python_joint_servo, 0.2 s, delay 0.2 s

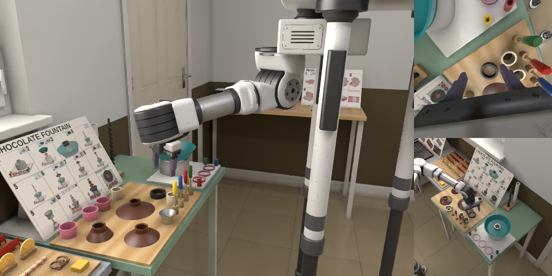R joints -51 83 103 127 109 78 34, 630 -100 102, 12 -8 -99, -92 36 -14, 72. Torso joints 674. Base. Camera 176 947 562, 26 -92 -29, -96 -27 0
arm.servo_j([-0.897, 1.446, 1.805, 2.208, 1.908, 1.355, 0.586])
arm.gripper.move(0.072)
torso.move(0.674)
base.move(0.000, 0.000, 0.000)

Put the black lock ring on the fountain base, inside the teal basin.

arm.servo_j([-0.888, 1.429, 1.845, 2.073, 1.828, 1.399, 0.650])
